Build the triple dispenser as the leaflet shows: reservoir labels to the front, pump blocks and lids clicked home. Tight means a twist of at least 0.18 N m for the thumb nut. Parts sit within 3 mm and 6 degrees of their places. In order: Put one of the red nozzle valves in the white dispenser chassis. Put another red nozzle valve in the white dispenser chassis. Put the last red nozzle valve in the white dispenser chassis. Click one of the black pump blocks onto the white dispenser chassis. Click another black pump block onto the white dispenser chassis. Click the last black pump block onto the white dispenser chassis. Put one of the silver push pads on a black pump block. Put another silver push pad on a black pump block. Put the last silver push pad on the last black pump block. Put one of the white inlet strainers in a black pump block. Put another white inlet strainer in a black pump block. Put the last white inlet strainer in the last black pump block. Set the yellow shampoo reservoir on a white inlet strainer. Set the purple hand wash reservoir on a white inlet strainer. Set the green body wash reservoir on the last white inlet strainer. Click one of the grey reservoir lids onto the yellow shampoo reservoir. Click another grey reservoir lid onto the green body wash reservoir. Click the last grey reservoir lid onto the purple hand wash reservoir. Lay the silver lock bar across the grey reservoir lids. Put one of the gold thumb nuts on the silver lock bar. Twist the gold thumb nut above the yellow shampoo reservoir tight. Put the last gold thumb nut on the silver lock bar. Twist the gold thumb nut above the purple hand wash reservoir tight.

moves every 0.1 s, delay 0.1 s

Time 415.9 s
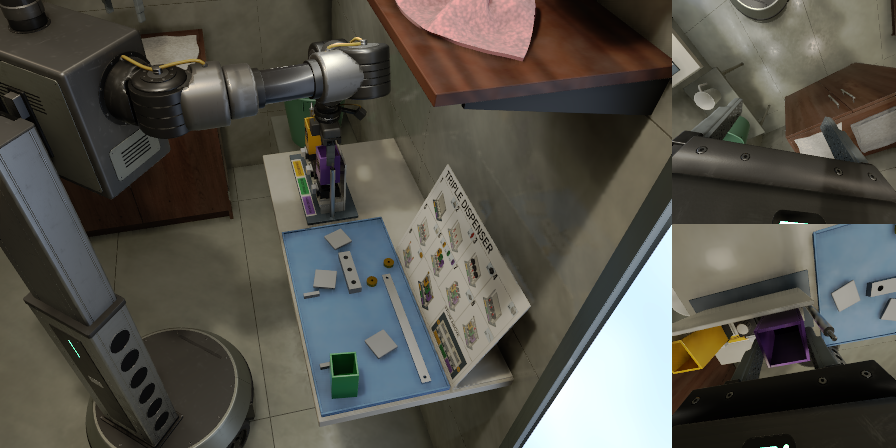C545 R496728538500600501522501403055e515632487 L352671626500600500412500547110e299586598

R500511500
R500509500
R500507500
R499506500
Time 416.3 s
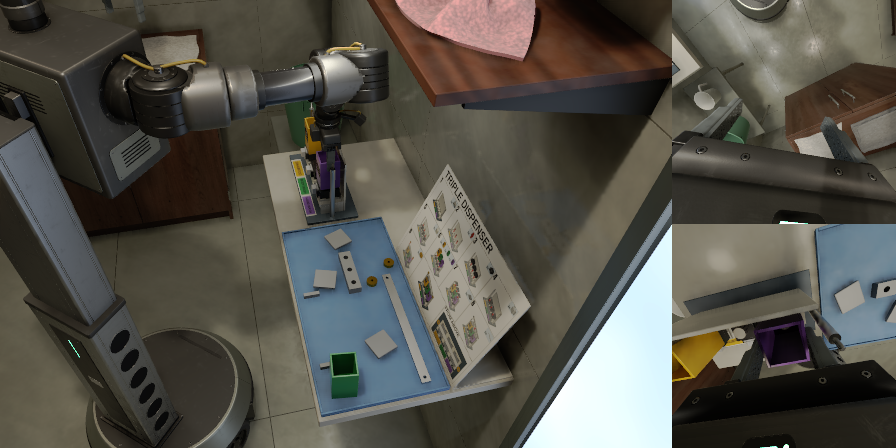C545 R497733539500600501522501403055e514635487 L352671626500600500412500547110e299586598

R500504500500501500500
R500502500
R500502500500500500500
hold
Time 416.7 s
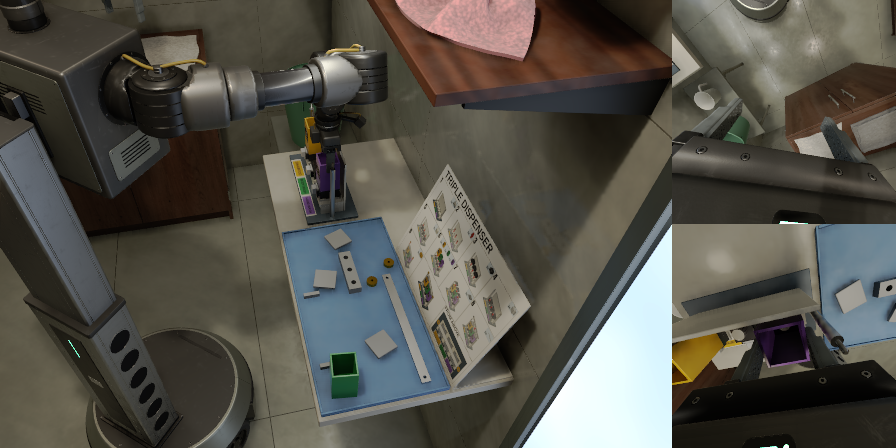C545 R497734539500600500522500402055e514636488 L352671625500600500412500547110e299586598

hold
R500500500
hold
hold
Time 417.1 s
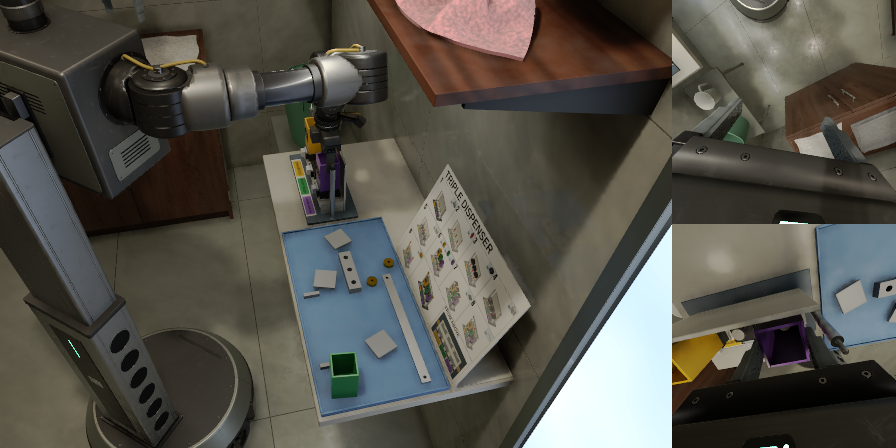C545 R497734539500600500522500402055e514636488 L352671626500600500412500547110e299586598

hold
hold
hold
hold
